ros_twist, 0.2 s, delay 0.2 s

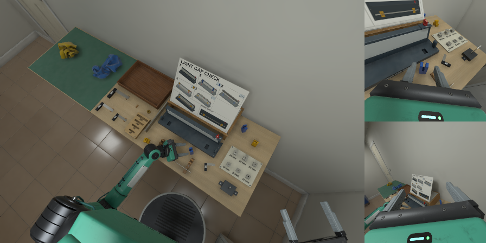R 390 -390 1423, 83 55 -8, 55 -83 -4, 110. L 513 62 969, 51 -63 -58, -78 -63 0, 47. Base. Camera 287 -95 2022, 33 21 -92, 41 -91 -6

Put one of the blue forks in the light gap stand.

right_twist: {linear: {x: 0.000, y: 0.000, z: 0.000}, angular: {x: 0.00, y: 0.00, z: 0.00}}
right_gripper: {position: 0.110}
left_twist: {linear: {x: 0.019, y: -0.018, z: -0.038}, angular: {x: 0.00, y: 0.00, z: 0.00}}
left_gripper: {position: 0.047}
cmd_vel: {linear: {x: 0.000, y: 0.000}, angular: {z: 0.00}}
